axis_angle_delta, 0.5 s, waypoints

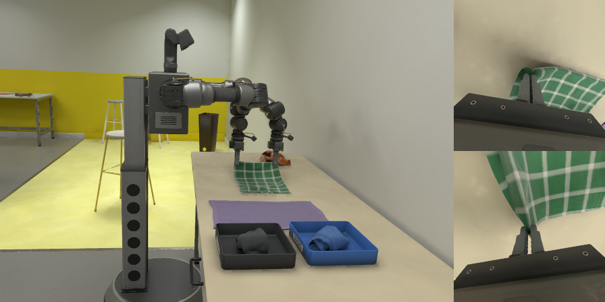R 403 44 902, 0 0 -100, 0 -100 0, 8. L 613 44 902, 0 0 -100, 0 -100 0, 2. Base. Camera 56 -1819 1385, 15 96 -22, 99 -14 5

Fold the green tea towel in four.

right position: -0.1 -2.8 4.9; rotation: 0.04 -0.03 1.00 3.1; gripper: 0.4
left position: -0.1 -1.8 4.9; rotation: 0.11 -0.02 0.99 3.1; gripper: 0.0
base: 0.0 0.0 0.0
